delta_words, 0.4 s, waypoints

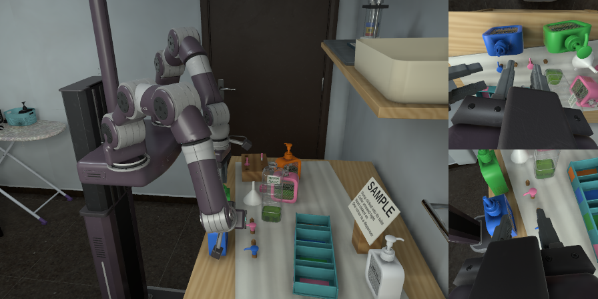R 13 582 834, 19 58 79, 98 -5 -21, 45. L -27 522 952, 2 100 1, 33 -1 94, 30. Base. Camera 742, -1 40 92, 100 3 0

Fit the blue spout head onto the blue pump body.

R right 55 up 10 away 5 tipnear 13 cw 25 tipright 3 L right 20 away 80 tipaway 1 ccw 46 tipright 2 B501500500
